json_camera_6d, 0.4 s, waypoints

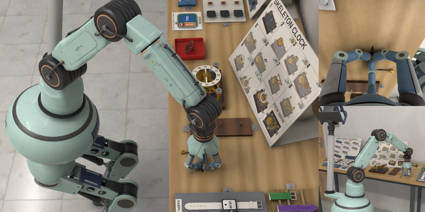R 133 182 1591, 4 66 75, -89 -32 33, 7, tips 0 -12 132, 10 6 131, -10 6 131. Base. Camera 1315, -4 -66 -75
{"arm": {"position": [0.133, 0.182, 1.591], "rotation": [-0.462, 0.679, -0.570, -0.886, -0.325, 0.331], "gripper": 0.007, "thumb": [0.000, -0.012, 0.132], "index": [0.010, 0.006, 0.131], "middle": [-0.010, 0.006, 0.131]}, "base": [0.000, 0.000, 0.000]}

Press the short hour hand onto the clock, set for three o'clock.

{"arm": {"position": [0.132, 0.161, 1.567], "rotation": [-0.121, 0.746, -0.655, -0.992, -0.062, 0.113], "gripper": 0.000, "thumb": [0.000, -0.001, 0.124], "index": [-0.005, -0.003, 0.119], "middle": [0.005, -0.003, 0.119]}, "base": [0.000, 0.000, 0.000]}
